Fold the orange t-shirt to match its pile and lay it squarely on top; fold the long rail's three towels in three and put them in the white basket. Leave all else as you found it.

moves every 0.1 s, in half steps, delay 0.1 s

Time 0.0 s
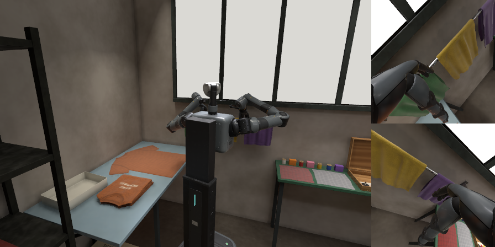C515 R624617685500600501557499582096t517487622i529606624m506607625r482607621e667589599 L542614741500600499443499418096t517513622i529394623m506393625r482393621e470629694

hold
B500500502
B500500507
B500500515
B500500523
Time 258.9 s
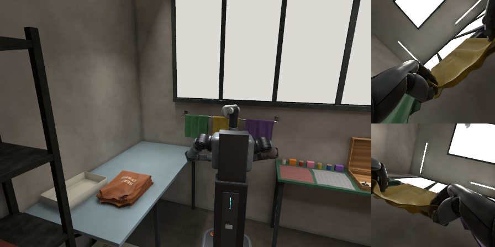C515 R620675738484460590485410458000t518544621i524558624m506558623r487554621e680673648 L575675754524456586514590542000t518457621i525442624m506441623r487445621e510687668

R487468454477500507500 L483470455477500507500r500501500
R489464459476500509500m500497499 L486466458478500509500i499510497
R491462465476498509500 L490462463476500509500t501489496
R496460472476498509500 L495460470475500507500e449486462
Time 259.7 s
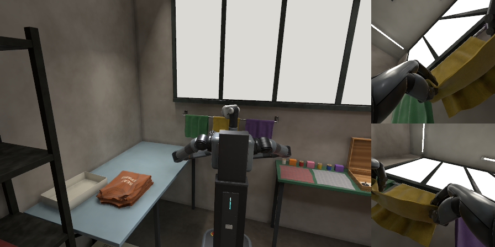C515 R618658723485495599498400495000t518544621i524557624m506557623r487554621e698664634 L571659739526495597502600504000t518458621i524443624m506443624r487447621e483682650

R507430480475498507500t501511496 L506428476476500509500t501487495
R508424482475500507500 L507424478475500507500r500501500
R509422484478500509500e521454483 L507422480477498507500e501490513
R508424488478498509500m500496499e518448487 L506422483477496507500i499511496m500504498e503478531
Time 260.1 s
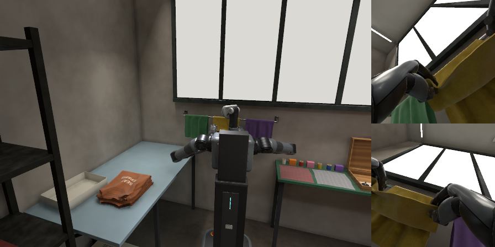C515 R619643719484514598504401515000t517544621i524557624m506557624r487554621e704657628 L572644734525516596496599485000t517457621i524443624m506443624r487447621e480681648

R507424491478498509500i499490496e515448490 L505424485477496507500e506470543
R507422491483498506500t502512495r500499500 L506424487483498506500e510464550
R507422491491500504500i499489496 L506422489491498504500e513464551
R506424493496500501500 L505424490496498501500e513466546
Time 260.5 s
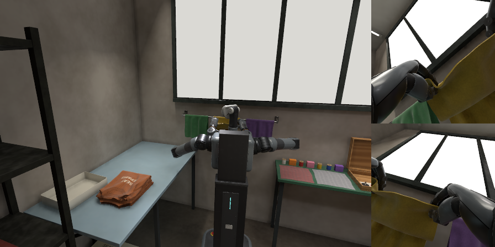C515 R621624716481527594509405529000t517544621i524557624m506557624r487553621e708642625 L574625731523531592491595470000t517458622i524443624m506443624r487448621e482672659

R505422496 L503422490498498501500e515462546
R505422496500498500500 L503422490e522462545
R506422493 L505422490500498500500e522460545
R507422495 L505420490500498500500e523456545
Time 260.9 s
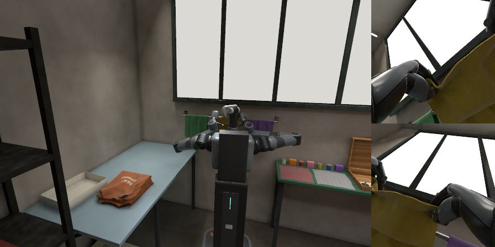C515 R621609715480528594509405530000t517544621i524557624m506557624r487553621e709635624 L575610729522532592491595469000t517458622i524443624m506443624r487448621e485666666

R505422496500498500500 L503422492500498500500e525452542
R505420496 L502422495500498500500e523450538
R505422496 L502422495500498500500e524450536
R503428497 L502428495500498500500e525452531
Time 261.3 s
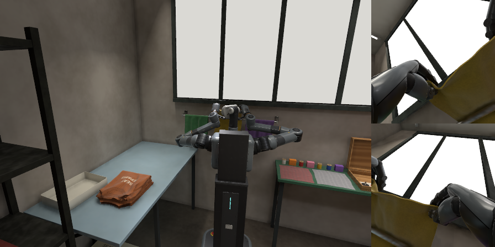C515 R622592715479529594508405531000t517544621i524557624m506557624r487553621e709626623 L575592728520532592491595469000t517458622i524443624m506443624r487448621e490656676

R503436497 L502436495e520456524
R502448499500498500500 L501448497
R502462499 L499462498
R502480499 L500480500
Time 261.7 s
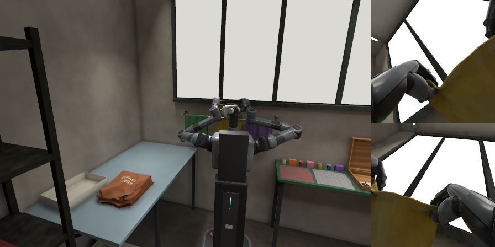C515 R623579714478529593508405531000t517544621i524557624m506557624r487553621e707620623 L576580727520533592491595469000t517458622i524443624m506443624r487448621e495646681

R500494500
L500500500
hold
hold
hold
